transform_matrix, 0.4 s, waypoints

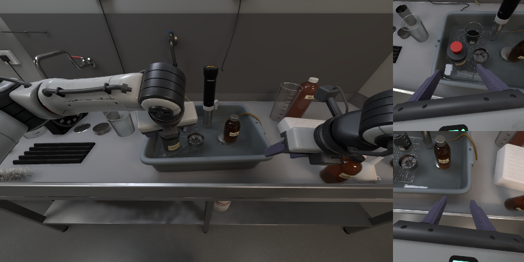R 441 -220 229, 50 2 -87, 4 -100 0, 66. L 470 137 253, 54 22 -81, 39 -92 0, 103. Base. Head 7 41. Camera 153 10 548, 75 9 -66, 12 -99 0
right matrix: 0.867 0.045 0.497 0.441 0.039 -0.999 0.023 -0.220 0.498 -0.001 -0.867 0.229; gripper: 0.066
left matrix: 0.750 0.388 0.536 0.470 0.318 -0.922 0.223 0.137 0.580 0.003 -0.814 0.253; gripper: 0.103
base: 0.000 0.000 0.000
head: 0.116 0.721

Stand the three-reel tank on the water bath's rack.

right matrix: 0.867 0.046 0.496 0.441 0.039 -0.999 0.024 -0.220 0.496 -0.002 -0.868 0.231
left matrix: 0.754 0.389 0.529 0.465 0.319 -0.921 0.223 0.134 0.574 0.001 -0.819 0.262
